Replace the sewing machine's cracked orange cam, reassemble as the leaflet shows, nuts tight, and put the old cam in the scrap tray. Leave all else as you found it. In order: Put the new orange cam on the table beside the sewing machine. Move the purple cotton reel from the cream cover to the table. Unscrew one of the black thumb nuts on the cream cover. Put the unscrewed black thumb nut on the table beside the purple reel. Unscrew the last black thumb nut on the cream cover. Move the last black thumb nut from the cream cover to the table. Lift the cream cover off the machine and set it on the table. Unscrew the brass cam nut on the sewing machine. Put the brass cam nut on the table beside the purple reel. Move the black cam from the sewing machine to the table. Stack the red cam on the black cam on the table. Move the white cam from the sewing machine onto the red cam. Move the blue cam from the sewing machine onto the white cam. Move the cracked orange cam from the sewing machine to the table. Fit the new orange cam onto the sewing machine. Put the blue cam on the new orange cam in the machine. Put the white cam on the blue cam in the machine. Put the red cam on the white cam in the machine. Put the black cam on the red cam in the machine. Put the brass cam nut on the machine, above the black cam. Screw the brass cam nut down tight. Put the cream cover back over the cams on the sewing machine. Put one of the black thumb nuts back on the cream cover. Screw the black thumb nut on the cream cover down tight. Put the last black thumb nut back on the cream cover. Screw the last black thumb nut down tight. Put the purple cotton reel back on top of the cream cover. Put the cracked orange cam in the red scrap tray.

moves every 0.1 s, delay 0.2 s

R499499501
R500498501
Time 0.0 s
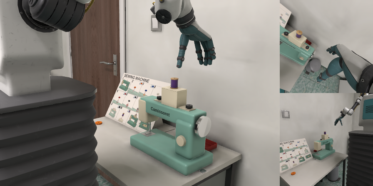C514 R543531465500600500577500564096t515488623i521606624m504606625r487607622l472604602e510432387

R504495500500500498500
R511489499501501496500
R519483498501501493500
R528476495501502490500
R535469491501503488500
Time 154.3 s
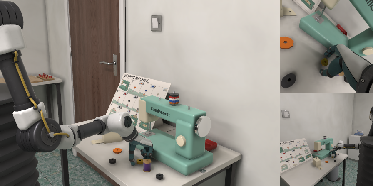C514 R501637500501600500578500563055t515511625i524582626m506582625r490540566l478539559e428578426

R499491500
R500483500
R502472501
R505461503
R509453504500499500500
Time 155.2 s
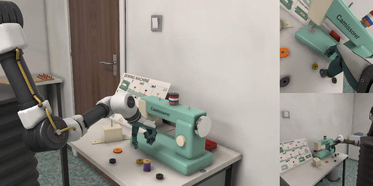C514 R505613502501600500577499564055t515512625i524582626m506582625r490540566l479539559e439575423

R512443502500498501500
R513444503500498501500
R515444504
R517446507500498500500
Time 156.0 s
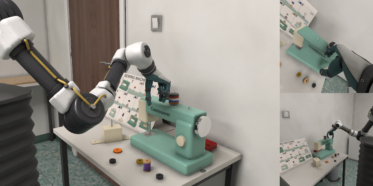C514 R519569506501600500574499568055t515512625i524582626m506582625r490540566l479539559e464558433

R534487529500499500500
R525501523
R515511514
R506519505
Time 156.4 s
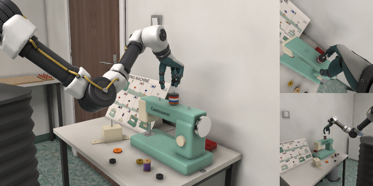C514 R533560516499600499572501569055t515512625i524582626m506582625r490540566l479539559e467551452

R501521500
R499517499
R498510500
R498503501
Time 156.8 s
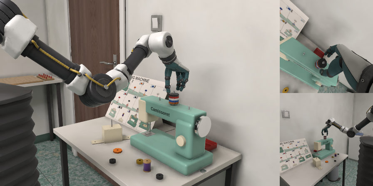C514 R536568519500600499572501569055t515512625i524582626m506582625r490540566l479539559e465553453

R498500500
hold
hold
hold
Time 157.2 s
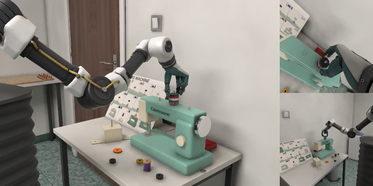C514 R536570519500600499572500569055t515512625i524582626m506582625r490540566l479539559e465553452

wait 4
R498498499t500505500i500495500m500495500
hold
Rt500505500i500495500m500495500
Rt500504500i500494500m500495500
Rt500504500i500494500m500495500
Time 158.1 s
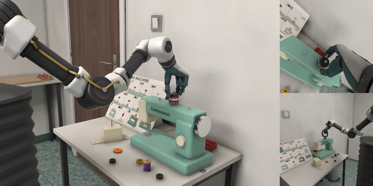C514 R536570519500600499572500569047t515515625i524578626m506578625r490540566l479539559e465553452

Rt500504500i500494500m500495500
Rt500504500i500494500m500495500
Rt500505500i500499500m500495500
Rt500504499i499497499m500499499
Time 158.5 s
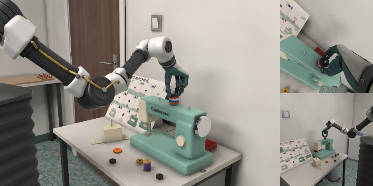C514 R536570519500600500572500569037t515520625i524572626m506572625r490540566l479539559e465553452

Rt501509498i499495498m500497498r500500498l500500499
Rt501511497i499493498m500495498r500500497l500500497
Rt501509498i499494499m500495499
Rm500496499r500500497
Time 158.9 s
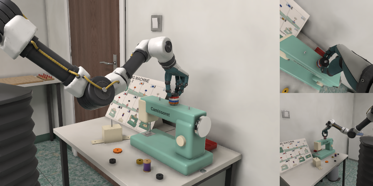C514 R536570519500600499572500569035t515521624i524571625m506571625r490540564l479540557e465553452

Rr500500497l501501498
Rl501501498
Rr500500497l500501498
hold
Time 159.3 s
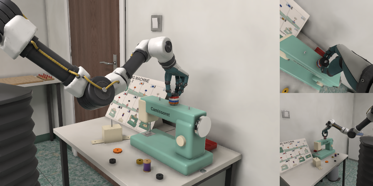C514 R536570519500600499572500569035t515521624i524571625m506571625r490540561l479540554e465553452

R498497500r500500497l500500498
R498493500
R498488500r500501498l500501498
R498482499
R497477499
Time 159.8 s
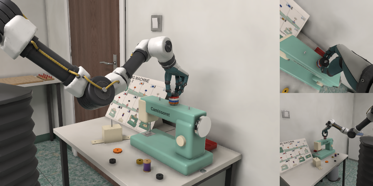C514 R536569519500600500572500569035t515521624i524571625m506571625r491540558l479541553e465553453

R490478499500499500500t500508499r499501499l500500499
R480484497500497500500
R467494494500494500500
R457504492500492500500t501510499r500501499
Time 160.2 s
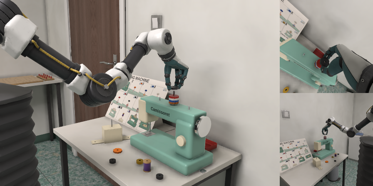C514 R533561519500600500572500570035t515521624i524571625m506571625r490541557l478542551e466552452

R455517490500490500500t501511498i500494499m500495499
R458529491500488501500t501513498i500493499r500501499
R464538492500486501500t501514497m500494498
R469543493500485501500
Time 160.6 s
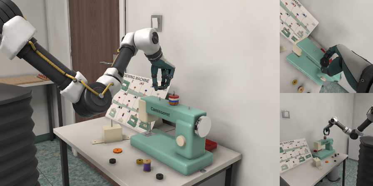C514 R517565515501600500563499578035t515521624i524571625m506571625r490542556l478541551e461560440

R473544494500484500500i499491498m499493498
R475546494501484500500t501510498i499493498m500495499
R477548495501483500500
R480548496500484501500
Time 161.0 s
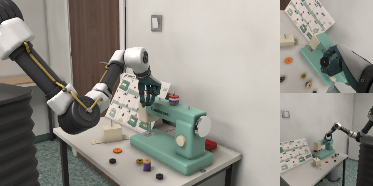C514 R505583512501600500544500590034t515521624i525571626m506571625r490543556l478541551e453567428

R481548497500484500500i499494499
R482549497500485500500
R482550497500486500500
R482549499501487500500
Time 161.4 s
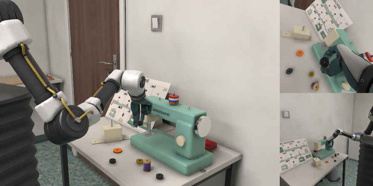C514 R497604510500600500522500598035t515521624i524570625m507570625r490543556l478541551e446571423

R484546500501489500500t501512498i499493499
R486542500500492500500
R491535500500495500500t502513498m499494499
R496528500t502511498i499494499m499495499
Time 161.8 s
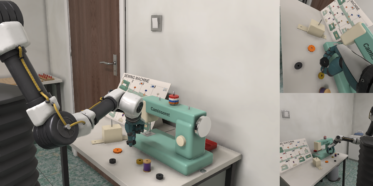C514 R490625510500600501505499600035t515521624i524570626m507570625r490543556l478541551e439574425

R499520500
R500512500t501511498
R499506501
hold
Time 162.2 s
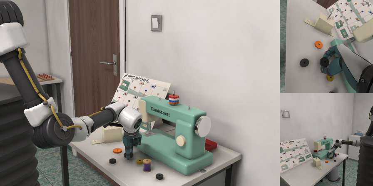C514 R489636510500600501501499600035t516521624i524571626m506570625r490543556l478541551e437575428

hold
hold
Rt500507499i499496499m500497499
Rt500502500i500499500m500499500
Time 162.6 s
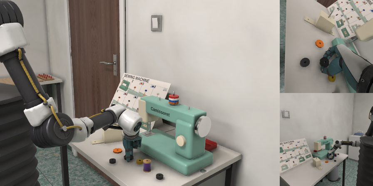C514 R489638510500600501502499600035t515521624i524571626m506570625r490543556l478541551e437575428

Rt500498500i500502500m500502500
Rt500497500i500504500m500504500
Rt500494500i500508500m500508500r500500501l500500501
Rt500491500i500510500m500510500r500500503l500500503
Rt500494500r500499504l500499503
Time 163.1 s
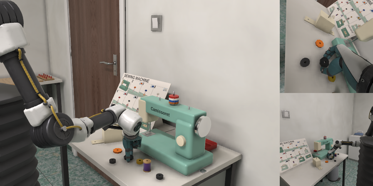C514 R489638510500600501502499600040t515518624i524574626m506573625r490543556l478541551e437575428

Ri500503500r500498507l501498506
Rr500499504l500499503
Rr500501503l500500503
Rt500501500r500500502l500500502
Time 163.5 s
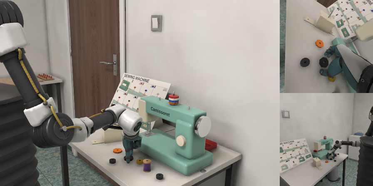C514 R489638510500600501502499600056t515511624i524582626m506582626r490541562l478540556e437575428

Rr500499503
hold
Rl501500501
R499496500
R499491500
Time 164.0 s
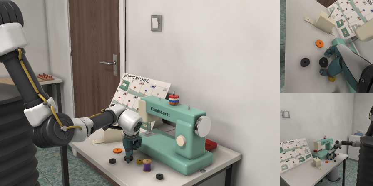C514 R489638510500600501502499600055t515512624i524582626m506582626r490540566l478540559e437575428

R500484500l500499501
R501474500500501500500
R503464501
R506454504500503500500
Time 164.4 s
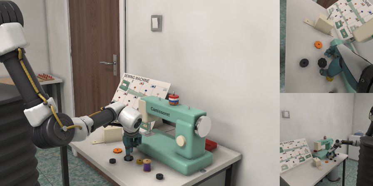C514 R489632510500600501502499600055t515512624i524582626m506582626r490540566l479539560e438575426

R509449507500505500500
R511447509500507500500
R511446509500509500500
R512447509499511500500
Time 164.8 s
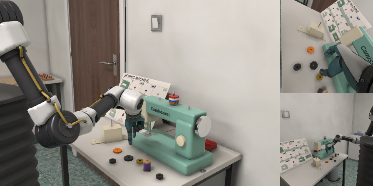C514 R493612512500600501509499600055t515512624i524582626m506582626r490540566l478539560e444572425

R515447509499512500500
R518448509500514500500
R520450508500516500500
R524452506500517500500
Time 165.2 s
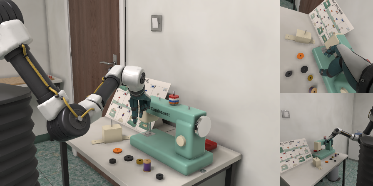C514 R499590516500600501526499597055t515512624i524582626m506582626r490540566l478539560e451568431

R528453506500518500500
R533456505499518500500
R536461503499518500500
R541466502500518500500
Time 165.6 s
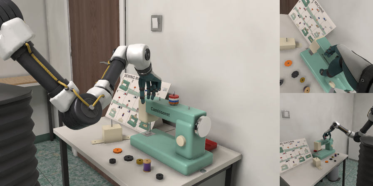C514 R511572518500600500550500587055t515512624i524582626m506582626r490540566l478539560e458562441

R544473500500516499500
R543482499500513499500
R536492498500510499500
R522505498500506499500
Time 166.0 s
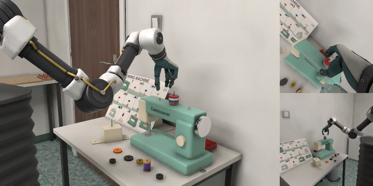C514 R531560519499600500570500572055t515512624i524582626m506582626r490540566l478539560e465553451

R509515499
R501522499
R498522500
R498517500
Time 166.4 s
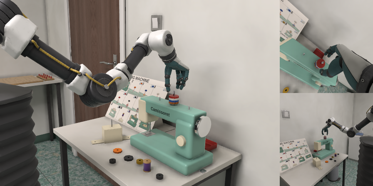C514 R536568519500600500572500569055t515512624i524582626m506582626r490540566l478539560e466552452

R498509500
hold
hold
hold
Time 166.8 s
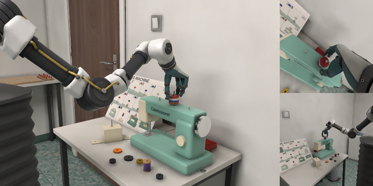C514 R536572519500600500572500569055t515512624i524582626m506582626r490540566l478539560e464554451

Rt500505500i500495500m501495500
hold
Rt500505500i500495500m500495500
Rt500504500i500494500m500494500
Rt500504500i500493500m500494500
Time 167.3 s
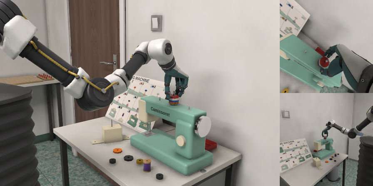C514 R536572519500600500572500569046t515516625i524577626m507577626r490540566l478539560e464554451

Rt500504500i500493500m500494500
Rt500504500m500494500
Rt500501500i499498500m500499500
Rt500505499i499495499m500497499l500500499
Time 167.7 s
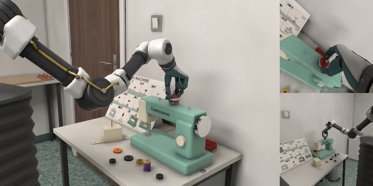C514 R536571519500600500572500569037t515519625i524571626m506572626r490540566l478539560e464554451

Rt500510498i499492498m500495498r500500497l501500498
Rt501515497i499490497m500492497l501500497
Rt501514497r500500497
Rr500500497l501501497
Rr500500497
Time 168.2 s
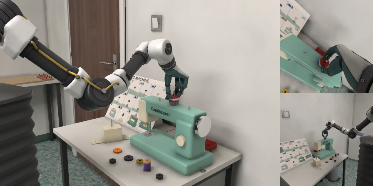C514 R536572519500600500572500569035t515521624i524570626m507571625r490540563l479539557e464554451

Rr500500497l501501498
Rr500500497l500500498
hold
Rm499493498r500501497l500500498
R498494499
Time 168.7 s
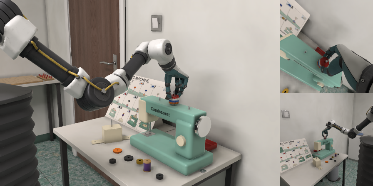C514 R536572519500600500572500569035t515521624i524571625m507571625r490540559l479540554e464554451

R498488499
R499480499r499501499l500501499
R498474499
R494475499
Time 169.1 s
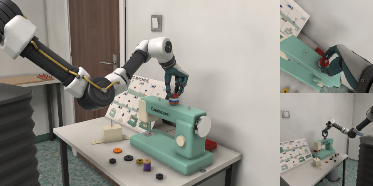C514 R536568519500600500572500569034t515521624i524571625m506571625r490541557l479540552e465553452

R487480499500498500500r500502499l500501499
R475489498500495500500
R462498497500493500500
R455511495499490500500
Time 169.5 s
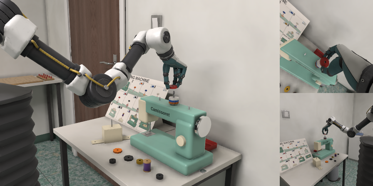C514 R531560518500600500570499572034t515521624i524570625m506571625r490543556l478541551e466552451

R455523494499487500500
R460534493500486501500
R466541493500485501500
R471545493500484501500
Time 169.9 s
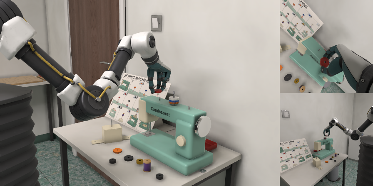C514 R513569516501600500557500582034t515521624i524570625m506571625r490543556l478542551e459561440

R475547493500483500500
R478549494500483500500
R479550494500483500500
R480550494500484500500
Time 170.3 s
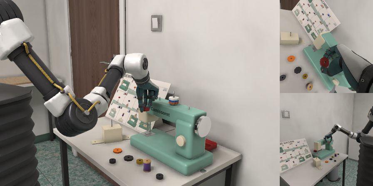C514 R503589513501600500536500593034t515521624i524570625m506571625r490543556l478542551e452567429

R481549495500485500500
R481549495500486500500
R479549495500487500500
R480546497501490500500
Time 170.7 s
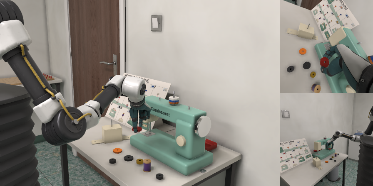C514 R495611511501600499514501599034t515521624i524570625m506571625r490543556l478542551e445572424

R481542498501492500500
R488534499500495500500
R494530500
R499521501
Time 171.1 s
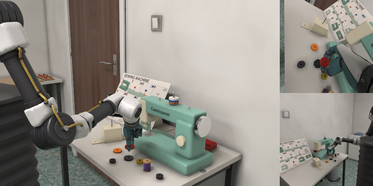C514 R488629509501600500502500600034t515521624i524570625m506571625r490543556l478542551e438575425

R499513500
R499505500
R499501500500500499500
hold
